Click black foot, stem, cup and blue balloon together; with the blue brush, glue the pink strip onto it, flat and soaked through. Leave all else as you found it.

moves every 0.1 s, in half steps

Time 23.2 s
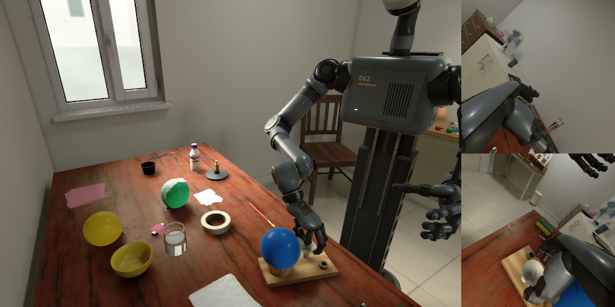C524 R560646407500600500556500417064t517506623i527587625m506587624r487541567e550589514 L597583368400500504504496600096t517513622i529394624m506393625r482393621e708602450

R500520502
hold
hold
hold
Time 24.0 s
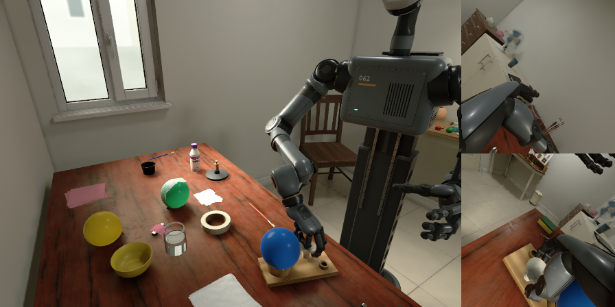C524 R560648407500600500556500417053t517512623i527582625m506582624r487541567e550590514 L597583368400500504504496600096t517513622i529394624m506393625r482393621e708602450

Rt500504500i500495500m500495500
Rt500504500i500495500m500495500
Rt500499500i500495500m500501500
Rt500503500i500499500m500499500
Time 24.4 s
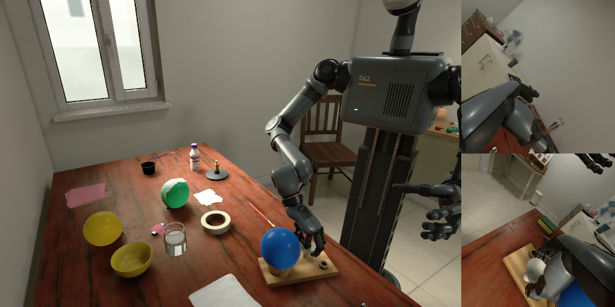C524 R560648407500600500556500417049t517512623i526577625m506579624r487541567e550590514 L597583368400500504504496600096t517513622i529394624m506393625r482393621e708602450

Rt500507500i500499500m500498500r500500497
hold
Ri500497500m500497500r500500497
Rt501506499m500496499r500500497
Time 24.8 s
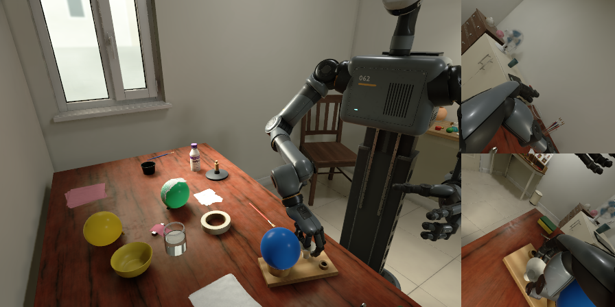C524 R560648407500600500556500417048t516514624i526578625m506579625r487541564e550590514 L597583368400500504504496600096t517513622i529394624m506393625r482393621e708602450

Rr500500497
Rr500500497
hold
R500488500r500501498
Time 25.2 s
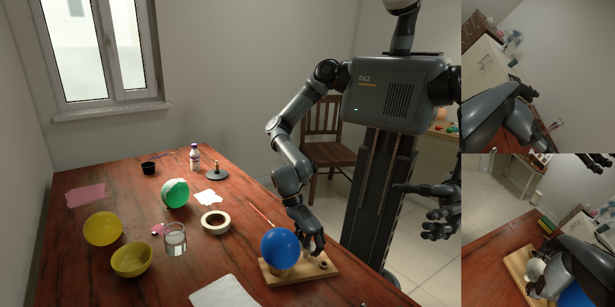C524 R560648407500600500556500417047t517515623i526578625m506578624r487541560e550590514 L597583368400500504504496600096t517513622i529394624m506393625r482393621e708602450

R498468500
R494454504500510498500
R490450514502526494500
R483454526504538490500
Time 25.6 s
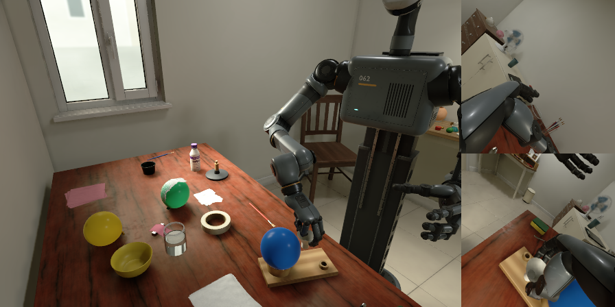C524 R558638409503600501545499411047t517515623i526578625m506578624r487542559e549589517 L597583368400500504504496600096t517513622i529394624m506393625r482393621e708602450

R473464541504542488500
R461478557504540488500
R448490573504534490500
R442498583504528494500
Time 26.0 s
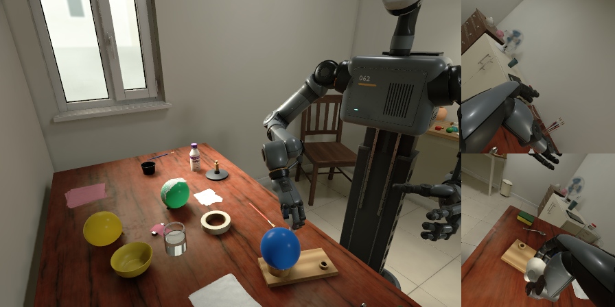C524 R548634423512599501518499402047t517515623i526578625m506578624r487542559e550589532 L597583368400500504504496600096t517513622i529394624m506393625r482393621e708602449

R440502587504528494500
R440502589504530494500
R442500589506534494500
R444500587506538494500
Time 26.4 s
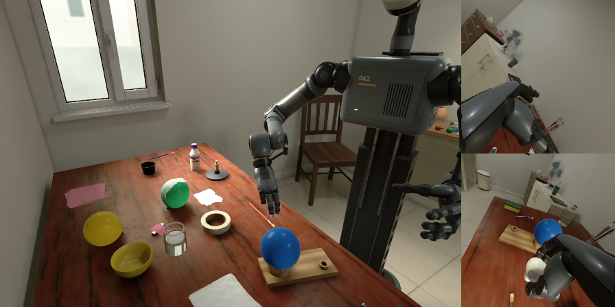C524 R535634442517599501493502400047t517515623i526578625m506578624r487542559e553584549 L597583368400500504504496600096t517513622i529394624m506393625r482393621e708602449

R444500589506542494500
R444500589506542494500e533484563
R446500591506542494500
R448500591508542496500
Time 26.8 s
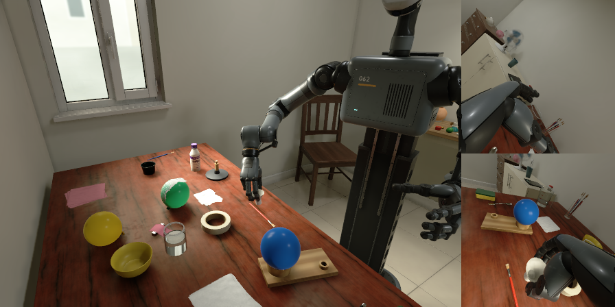C524 R523634462522598498462507408047t517515623i526578625m506578624r487542559e560580564 L597583368400500504504496600096t517513622i529394624m506393625r482393621e708602450

R450500591508542496500
R450500591506542498500
R452500591506540500500
R452500593508540500500
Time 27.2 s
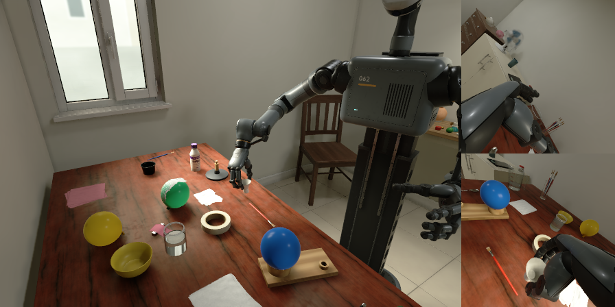C524 R512634482522597496435512425047t517515623i526578625m506578624r487542559e568575574 L597583368400500504504496600096t517513622i529394624m506393625r482393621e708602450

R452498593508540500500
R454496593508538502500t499506500
R456494593508538504500
R458490593508538506500
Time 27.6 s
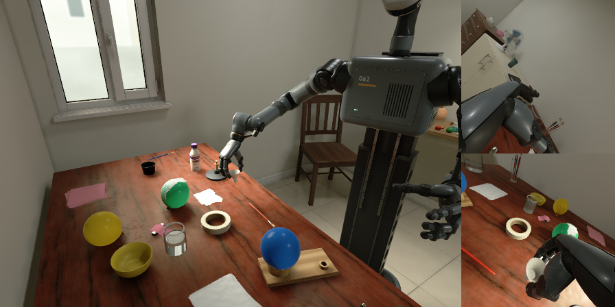C524 R502633503520598494416514448047t516514624i526578625m506578624r487542559e576573580 L597583368400500504504496600096t517513622i529394624m506393625r482393621e708602450

R458488595508538506500
R458488595506536506500
R460486593506536508500
R460482593508536510500
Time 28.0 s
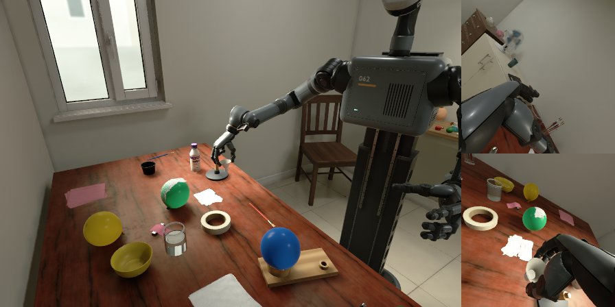C524 R492630523513599494404511474047t516514624i526578625m506578624r487542559e583572583 L597583368400500504504496600096t517513622i529394624m506393625r482393621e708602450

R462480593508534510500
R462478593508534512500
R462478593508534514500
R470490577508526512500
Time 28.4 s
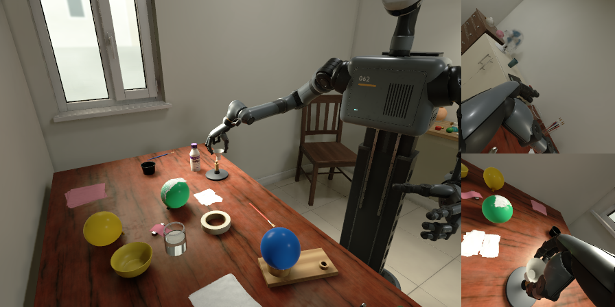C524 R483626544503600497400503500047t516514624i526578625m506578624r487542559e588573584 L597583368400500504504496600096t517513622i529394624m506393625r482393621e708602450

R481514550506518506500t502506500
R489522526504510504500
hold
hold
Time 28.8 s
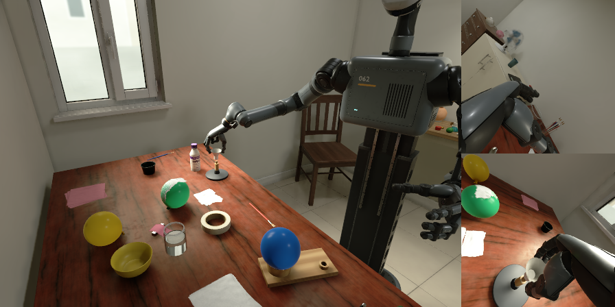C524 R481629549501600500400501506047t517514624i526578625m506578624r487542559e589575583 L597583368400500504504496600096t517513622i529394624m506393625r482393621e708602450

hold
R502500500
hold
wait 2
R500508502498500498500t499506499
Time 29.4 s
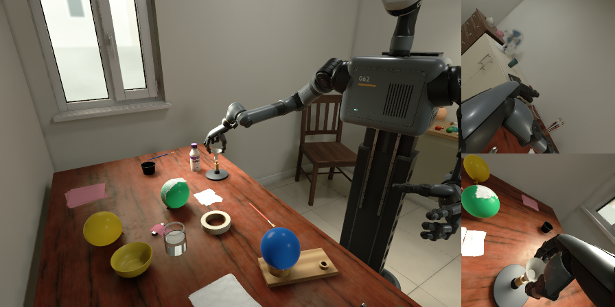C524 R481629549501600500400501506047t517514624i526578625m506578624r487542559e589575583 L597583368400500504504496600096t517513622i529394624m506393625r482393621e708602450

R498514504
R498514504498500498500
R500512502
R500512500
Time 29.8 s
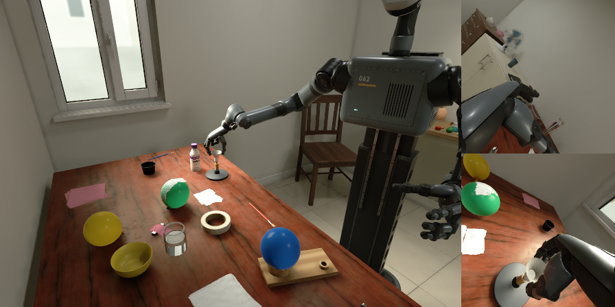C524 R481632550502600498400502506047t516514623i526578625m506578624r487542559e588575583 L597583368400500504504496600096t517513622i529394624m506393625r482393621e708602450

R500512500
R500512500
R500512500
R500508500
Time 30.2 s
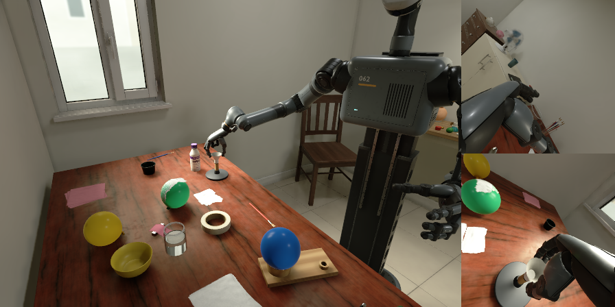C524 R481635550502600498400502506047t516514623i526577625m506578624r487542559e588576582 L597583368400500504504496600096t517513622i529394624m506393625r482393621e708602450

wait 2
Rt501505500m500498500
Rt500502500i500499500m500499500
Rt500499500i500501500m500501500
Rt500499500i500502500m500501500
Rt500498500i500502500m500502500
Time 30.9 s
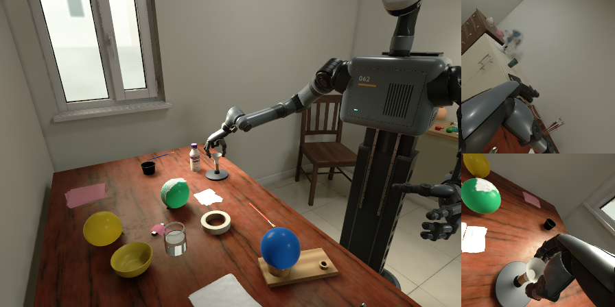C524 R481635550502600498400502506050t516513624i526579625m506580625r487542559e588577582 L597583368400500504504496600096t517513622i529394624m506393625r482393621e708602450

Rt500498500i500503500m500503500
Rt500494500i501507500m500506500r500500501
Rt500491500i501511500m500510500r500499504
Rm500508500r500499505
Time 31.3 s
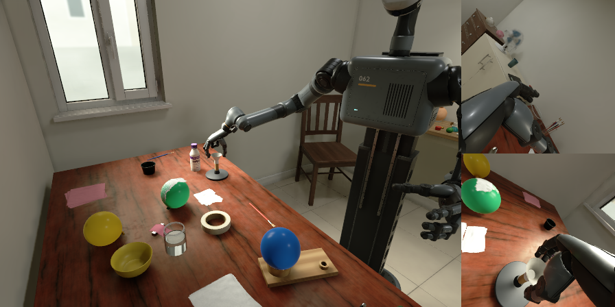C524 R481635550502600498400502506065t516506624i527588625m506587625r487541562e588577582 L597583368400500504504496600096t517513622i529394624m506393625r482393621e708602450

Rt501495500r500499505
Rr500500504
hold
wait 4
R500498500
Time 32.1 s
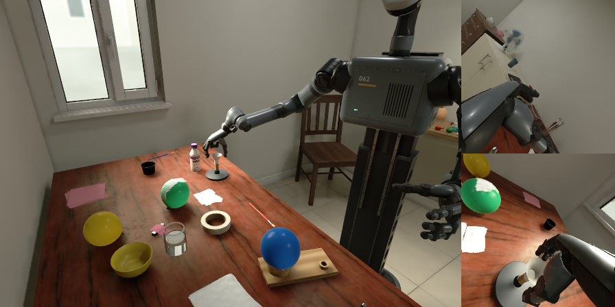C524 R481635550502600498400502506071t517503624i528591625m506590624r487541566e588577582 L597583368400500504504496600096t517513622i529394624m506393625r482393621e708602450

R500484500
R500468500
R502446500
R500434498
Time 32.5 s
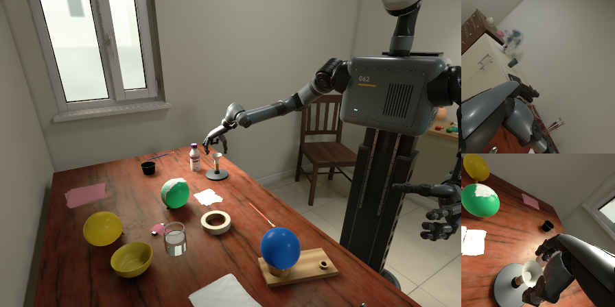C524 R481628550502600498400502506071t517503624i528591625m506590624r487541566e589574583 L597583368400500504504496600096t517513622i529394624m506393625r482393621e708602450

R500458498e496478512
R500486500
hold
R500500500
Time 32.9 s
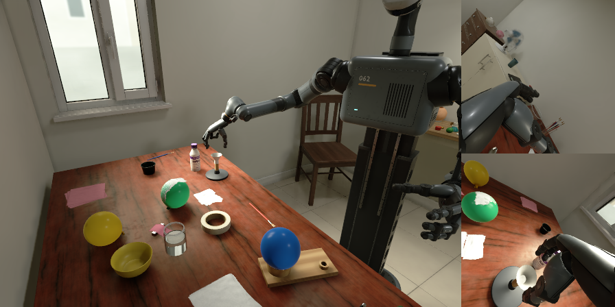C524 R481622550502600498400502506071t517503624i528591625m506590624r487541566e588571585 L597583368400500504504496600096t517513622i529394624m506393625r482393621e708602450

hold
hold
hold
Rt500499500i500502499m500501500
Rt500490500i501512497m500507499r500500506
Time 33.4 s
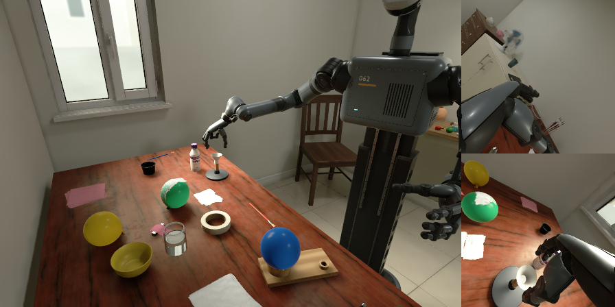C524 R481622550502600498400502506072t517502624i528592625m506591624r487541567e588571585 L597583368400500504504496600096t517513622i529394624m506393625r482393621e708602450

Rt500476495i503526490m500520495r500509529
Rt500468487i503532485m500530489r497547547
Rt500471484i503526486m500530487r494575536
Ri502516490r493575511
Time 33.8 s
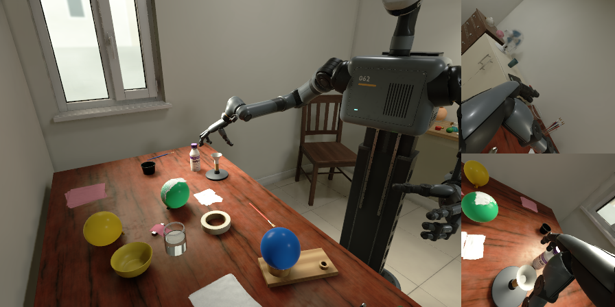C524 R481622550502600498400502506096t517468611i531625610m506623613r483595616e588571585 L597583368400500504504496600096t517513622i529394624m506393625r482393621e708602450

Rt500492492i501507495m500512492
hold
Rr499511494
hold
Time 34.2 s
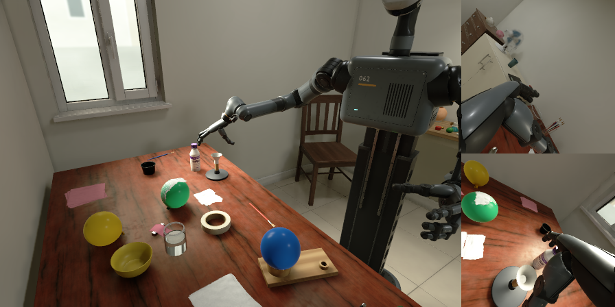C524 R481622550502600498400502506096t517464607i532630607m506631608r480627606e588571585 L597583368400500504504496600096t517513622i529394624m506393625r482393621e708602450

R504500488t500501501i500497503m500498503r500500502
R509502470498496498500t500506504i500496502m500498501
R517506444498492498500t500502502i500498502m500498502r500499501
R526508419498490498500t500503503i500497502m500498501r500499501
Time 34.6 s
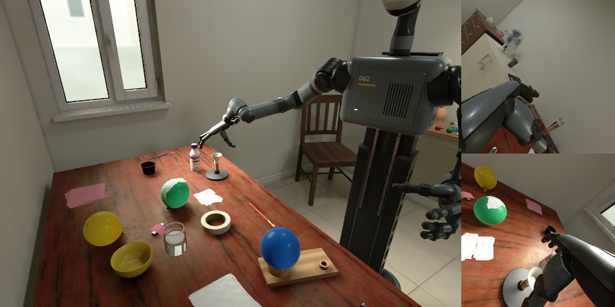C524 R484623541503600498400503502096t517467609i531627609m506629609r480627607e588573584 L597583368400500504504496600096t517513622i529394624m506393625r482393621e708602450

R532508405496488498500t500512507i500492505m500494503
R532506401496488498500t500501500i500500501m500499501
R532504403498486498500i500500501m500499502
R532504403498486498500i500503499e480512486
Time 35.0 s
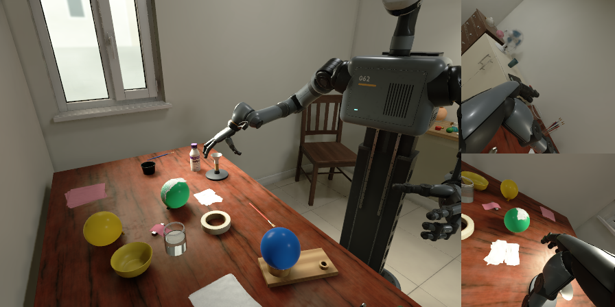C524 R491624519504600496400504492096t517470611i531625611m506626612r480626608e585577581 L597583368400500504504496600096t517513622i529394624m506393625r482393621e708602450

R534502401496486500500e478512484
R534500403496484500500
R534500405496484500500
R534498403496484502500
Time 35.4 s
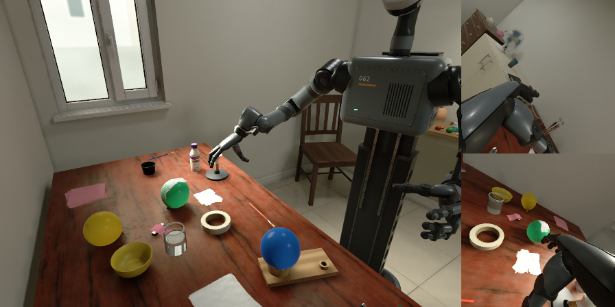C524 R499624498504600494402503481096t517469610i531625611m506626612r480626608e580580576 L597583368400500504504496600096t517513622i529394624m506393625r482393621e708602450

R536498403496484504500
R536496403496482504500
R536494405496482504500
R538492405496482506500
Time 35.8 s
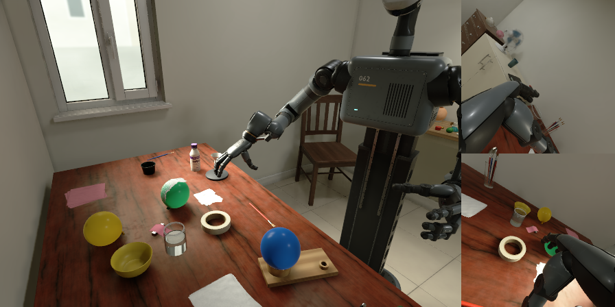C524 R507623477502600492405499468096t517469610i531625611m506626612r480626608e574586569 L597583368400500504504496600096t517513622i529394624m506393625r482393621e708602450

R540492405496482506500e471520459
R540492405496482508500e471518457
R540490407496482508500
R542490405494482508500
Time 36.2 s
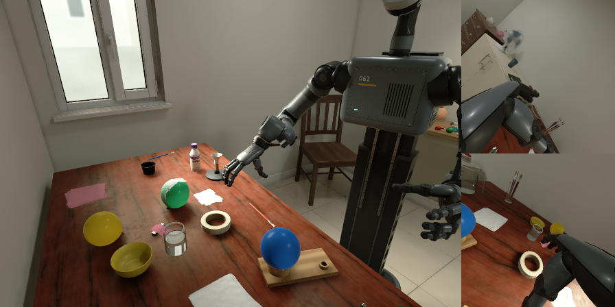C524 R516621456497599489411492456096t517469610i531625611m506626612r480626608e568590559 L597583368400500504504496600096t517513622i529394624m506393625r482393621e708602450

R542490407494480510500
R542488409494480510500
R546486407494480510500
R546486409494480512500e481514440
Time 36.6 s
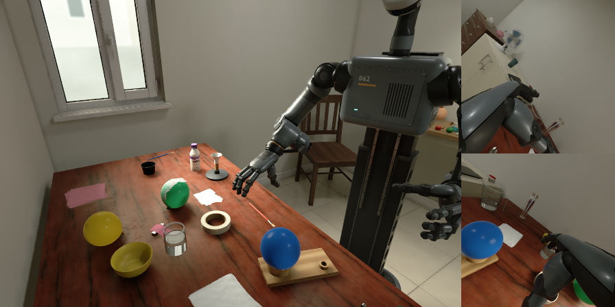C524 R526618435490598485419483443096t517469610i531625611m506626612r480626608e565595546 L597583368400500504504496600096t517513622i529394624m506393625r482393621e708602450

R548486409494480512500e483510442
R548486411494480514500e487510438
R550486411494480514500e491510438
R550484413492480514500
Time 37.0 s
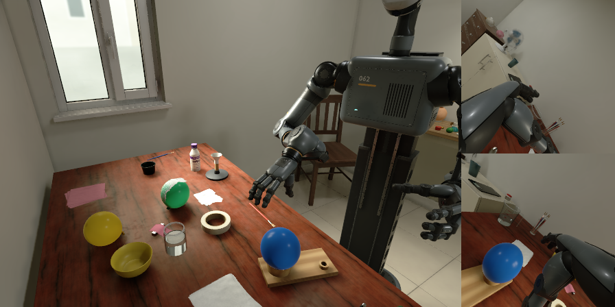C524 R536615415482596479431473433096t517469610i531625611m506626612r480626608e562597532 L597583368400500504504496600096t517513622i529394624m506393625r482393621e708602450

R544486423492480514500
R535490441494484510500
R521494466496490506500
R510496486
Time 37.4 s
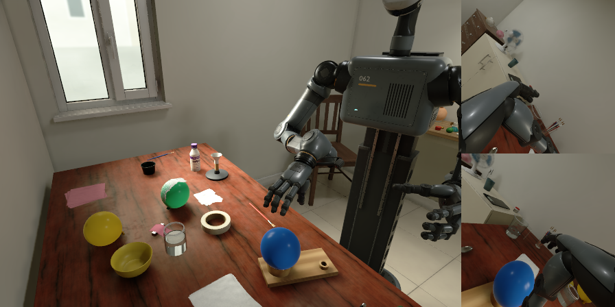C524 R543613404478594474440466428096t517469610i531625611m506626612r480626608e561598523 L597583368400500504504496600096t517513622i529394624m506393625r482393621e708602450

hold
hold
hold
hold
R496516496
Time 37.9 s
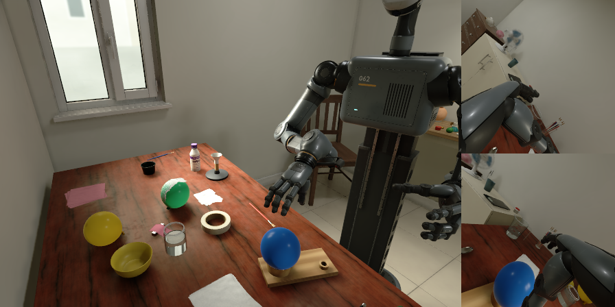C524 R543613404478594473440465428096t517469610i531625611m506626612r480626608e561598522 L597583368400500504504496600096t517513622i529394624m506393625r482393621e708602450

R492532492
R488548488
R484558484e502500494
R486558484e502500492
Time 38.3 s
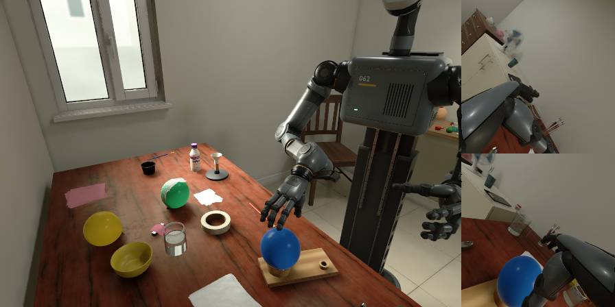C524 R540624401478594474440466428096t517469610i531625611m506626612r480626608e562599522 L597583368400500504504496600096t517513622i529394624m506393625r482393621e708602450

R486554486e504502492
R488550488
R490546488
R490544488
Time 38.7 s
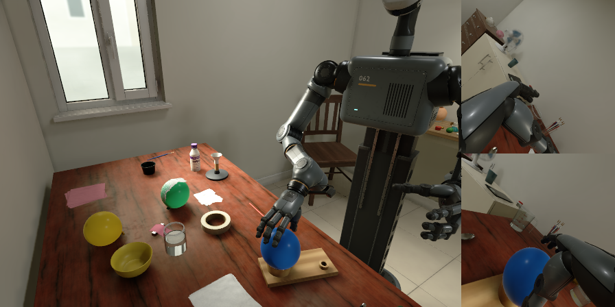C524 R538635398478594473440466428096t517469610i531625611m506626612r480626608e564599519 L597583368400500504504496600096t517513622i529394624m506393625r482393621e708602450

R490542488
R494526494
hold
hold
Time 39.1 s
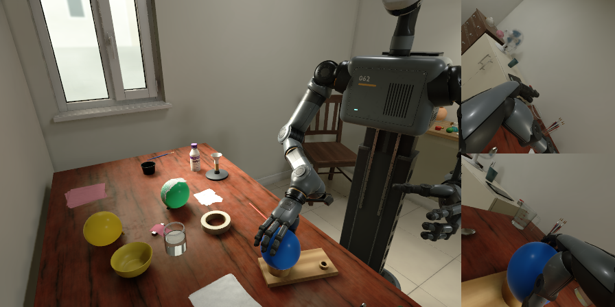C524 R537639396478594473440466428096t517468610i531625611m506626612r480626608e565600518 L597583368400500504504496600096t517513622i529394624m506393625r482393621e708602450

hold
hold
Rt500499501i500496503m500496504
Rt501504505m500494504
Rt502512509i499490505m500491504
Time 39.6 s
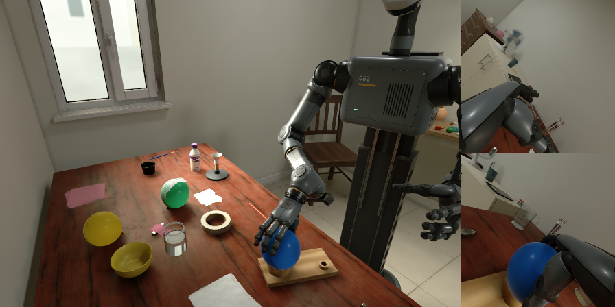C524 R537639397478594473440466428096t517470613i531621614m506622616r480626608e565600518 L597583368400500504504496600096t517513622i529394624m506393625r482393621e708602450

Ri499490505m500489504
Rt501512506i499490504m500490503
Rt501510505i499492504m500492503
Rt500505503i499491504m500492503
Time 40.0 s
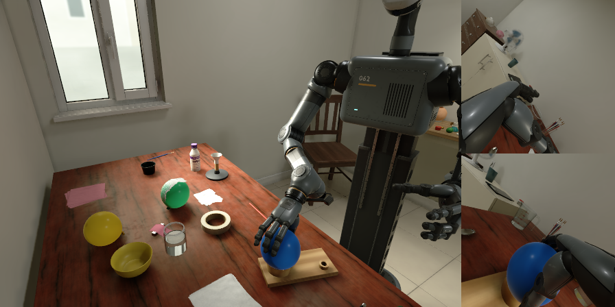C524 R537639397478594473440465428096t519482620i530612618m506612619r480626608e565600518 L597583368400500504504496600096t517513622i529394624m506393625r482393621e708602450

Rm500491502
Ri499492502m500490502
hold
hold
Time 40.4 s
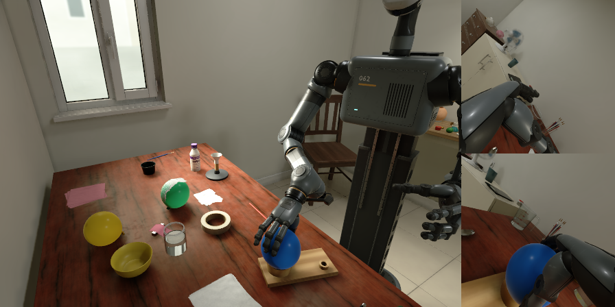C524 R536639396478594473440465428096t518481620i529608620m506608620r480626608e565600518 L597583368400500504504496600096t517513622i529394624m506393625r482393621e708602450

R500490500t500505502m500494501
R500474502
R496454506500502498500
R492444516500506498500i500496501e484492510
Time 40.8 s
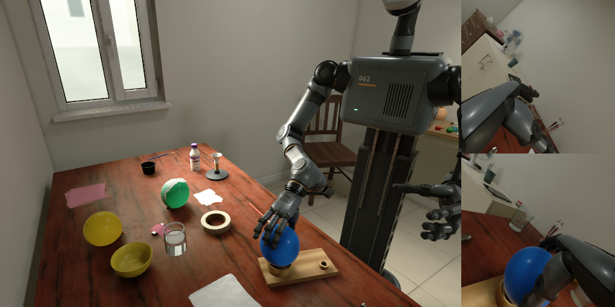C524 R536632397479594473439466428096t518482620i529605620m506605621r480626608e564600518 L597583368400500504504496600096t517513622i529394624m506393625r482393621e708602450

R477456546500516496500i499495502m500495501e491494532
R462474577500524492500i499494502m500494501e503500554
R454486593498528490500m500493501e511502562
R454488597498530492500t500505502e513500564
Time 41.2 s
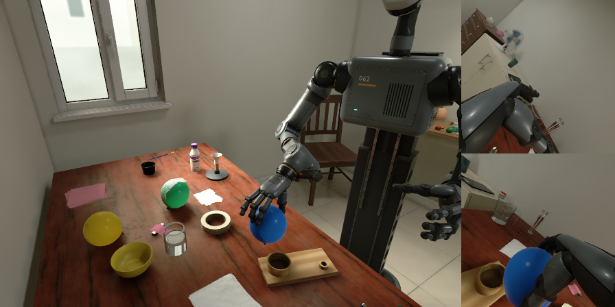C524 R527626414480595476425469441096t518481620i529603621m506603622r480626608e564599529 L597583368400500504504496600096t517513622i529394624m506393625r482393621e708602450

R456490597500530492500e515496560
R456492597500530494500e517494558
R456492597500530494500e519494556
R458492597500530494500e519492554
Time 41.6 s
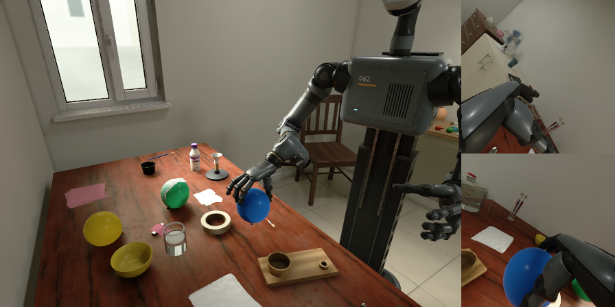C524 R517624436480596480412473460096t518481620i529603621m506603622r480626608e567598542 L597583368400500504504496600096t517513622i529394624m506393625r482393621e708602450

R458490597502530496500e519490552
R458490599502530496500e519488550
R462490599502528496500e521486550
R462490599502528498500e523486546
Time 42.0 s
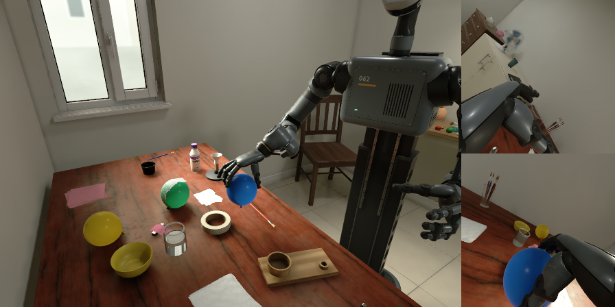C524 R508622458479597485405477480096t518481620i529603622m506603622r480626608e572595554 L597583368400500504504496600096t517513622i529394624m506393625r482393621e708602450

R464490599502528500500e523484542
R466490599504528500500e523484540
R466488599504528500500e523484538
R466488601504528500500e525484535
